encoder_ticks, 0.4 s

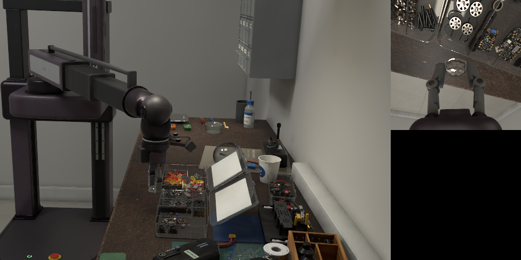R joints -32 199 199 0 -90 -82, 793 467 59, 0 0 -100, 91 41 0, 30. Torso joints 514. Camera 1912 525 509, -97 3 -26, 2 100 4
1682,199,199,2050,1026,1117,30,514

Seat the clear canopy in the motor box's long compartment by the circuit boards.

1666,257,257,2049,1024,1380,27,514
